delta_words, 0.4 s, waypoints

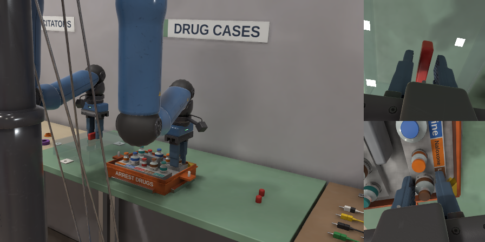R 7 389 1066, 0 100 0, 52 0 85, 32. L -308 377 1283, 0 100 0, 85 0 -53, 32. Base. Camera 449, 1 23 97, 100 -5 0

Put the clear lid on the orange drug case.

R right 0 open 1 L right 0 tipaway 0 close 32 B500500500
